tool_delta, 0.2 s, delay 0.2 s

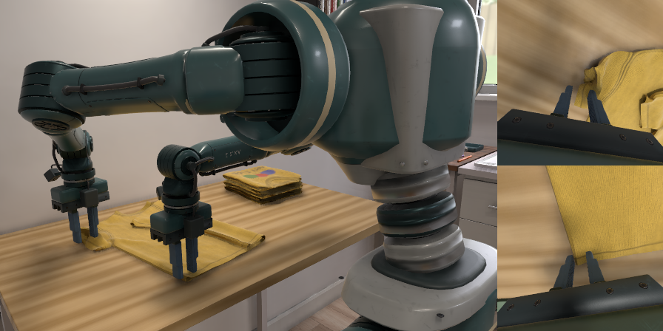R -131 364 682, -1 100 0, 67 1 74, 23. L -380 352 830, -1 100 0, 61 0 79, 29. Base. Camera 1186, -1 23 97, 100 2 0

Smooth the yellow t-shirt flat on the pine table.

R500500500 L500498513500500501500
